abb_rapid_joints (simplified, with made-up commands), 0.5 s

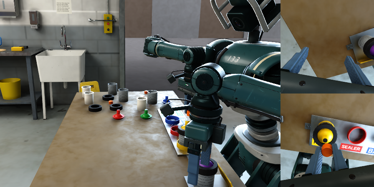R joints 99 9 -86 123 -79 90 91, 248 23 148, 0 -1 -100, 41 -91 0, 23. L joints 81 90 -69 122 -85 101 -3, 331 406 158, 2 3 -100, -56 -83 -3, 82. Torso joints 388. Base. Camera 509 903 490, -8 -95 -29, -100 8 1
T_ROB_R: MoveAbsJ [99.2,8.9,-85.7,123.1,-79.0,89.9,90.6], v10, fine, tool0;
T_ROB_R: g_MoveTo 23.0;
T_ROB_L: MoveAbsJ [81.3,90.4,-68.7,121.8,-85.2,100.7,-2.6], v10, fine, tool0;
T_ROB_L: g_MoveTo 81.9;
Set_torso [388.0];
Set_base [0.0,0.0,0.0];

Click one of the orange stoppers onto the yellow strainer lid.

T_ROB_R: MoveAbsJ [98.4,8.6,-86.5,121.6,-80.1,89.4,89.2], v20, fine, tool0;
T_ROB_R: g_MoveTo 0.0;
Set_base [-0.1,-0.1,0.0];
